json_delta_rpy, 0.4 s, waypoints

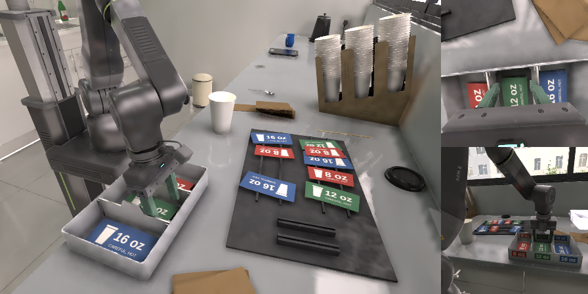R 418 -290 40, 19 -2 -98, -9 -100 0, 66. Base. Camera 630 -626 448, -22 80 -55, 96 29 4

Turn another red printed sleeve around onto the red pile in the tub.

{"arm": {"position": {"x": 5.6, "y": 7.0, "z": 60.0}, "rotation": {"roll": 0.0, "pitch": 0.3, "yaw": 5.0}}, "base": {"forward": 0.0, "left": -0.2, "turn_left": 0.0}}
